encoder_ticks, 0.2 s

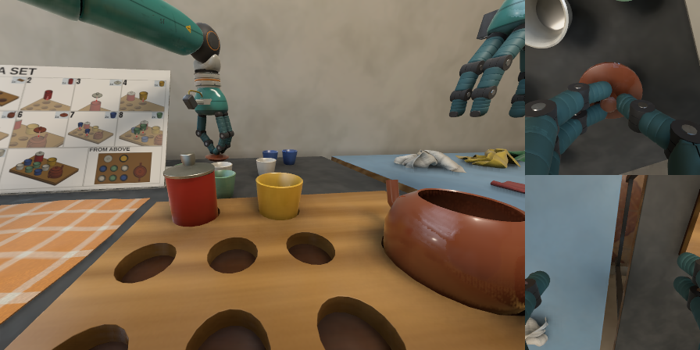R joints 101 105 -59 112 108 -95 -66, 433 -388 963, 1 1 -100, -19 98 0, 112, tips 0 -65 145, 12 64 147, -12 63 147. L joints 120 35 -84 51 -83 84 103, 673 70 871, 9 -2 -100, 48 88 2, 4, tips 0 11 145, 12 -9 146, -12 -12 147. Torso joints 374. Base. Head -6 17. Camera 187 -9 942, 95 -10 -29, -10 -100 0
3193,3240,1377,3323,3279,964,1297,112,0,-65,145,12,64,147,-12,63,147,3419,2443,1096,2624,1108,2999,3219,4,0,11,145,12,-9,146,-12,-12,147,374,0,0,2048,1983,2243

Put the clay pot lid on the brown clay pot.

3193,3241,1377,3323,3279,964,1297,112,0,-66,145,12,64,147,-12,64,147,3454,2456,1106,2651,1121,3035,3241,0,0,3,141,12,-4,144,-12,-3,144,374,0,0,2048,1983,2244
